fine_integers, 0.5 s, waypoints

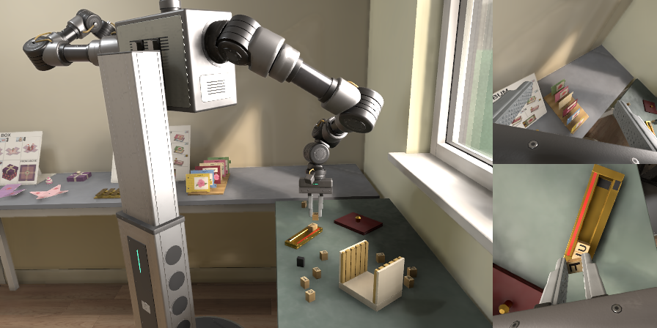R 324 -331 833, -15 -8 -99, -51 86 1, 20. L 297 534 1374, 74 -29 -60, -24 -96 16, 110. Base. Camera -685 -957 1370, 70 65 -28, 67 -74 -5
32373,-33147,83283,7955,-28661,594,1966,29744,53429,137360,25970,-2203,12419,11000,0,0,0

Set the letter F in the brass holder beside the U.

28980,-32651,82970,603,-28068,91,0,29750,53429,137349,25969,-2213,12424,11000,0,-1,-5
